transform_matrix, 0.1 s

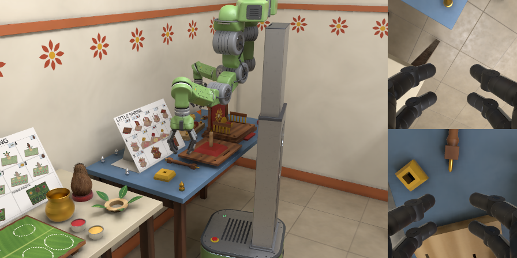R 424 -500 118, -2 -1 -100, -94 34 1, 37, tips 18 -26 146, 18 27 146, -18 27 147, -18 -27 146. L 181 563 256, 0 0 -100, -97 -24 0, 37, tips 19 27 147, 18 -26 147, -18 -26 147, -18 26 147. Base. Camera -305 1996 895, 27 -90 -34, -96 -29 0
right matrix: -0.336 -0.942 -0.016 0.424 -0.942 0.336 -0.007 -0.500 0.012 0.013 -1.000 0.118; gripper: 0.037; thumb: 0.018 -0.026 0.146; index: 0.018 0.027 0.146; middle: -0.018 0.027 0.147; ring: -0.018 -0.027 0.146
left matrix: 0.241 -0.971 0.000 0.181 -0.971 -0.241 0.000 0.563 0.000 0.000 -1.000 0.256; gripper: 0.037; thumb: 0.019 0.027 0.147; index: 0.018 -0.026 0.147; middle: -0.018 -0.026 0.147; ring: -0.018 0.026 0.147
base: 0.000 0.000 0.000

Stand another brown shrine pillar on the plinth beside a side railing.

right matrix: -0.401 -0.916 -0.001 0.411 -0.916 0.401 -0.001 -0.537 0.001 0.000 -1.000 0.090; middle: -0.018 0.026 0.147
left matrix: 0.241 -0.970 0.000 0.181 -0.970 -0.241 0.002 0.562 -0.002 -0.001 -1.000 0.256; thumb: 0.019 0.026 0.147; index: 0.018 -0.027 0.147; ring: -0.018 0.025 0.147
